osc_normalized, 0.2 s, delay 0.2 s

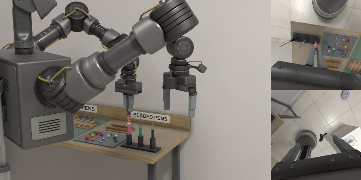R 428 -347 278, 0 0 -100, 0 -100 0, 110. L 543 103 169, 0 0 -100, -36 93 0, 11. Camera -478 -1349 640, 58 79 -21, 81 -59 -1

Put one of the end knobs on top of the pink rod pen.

[0.000, 0.000, 0.000, 0.000, 0.000, 0.000, -1.00, 0.000, 0.000, 0.000, 0.000, 0.000, 0.000, 0.53]
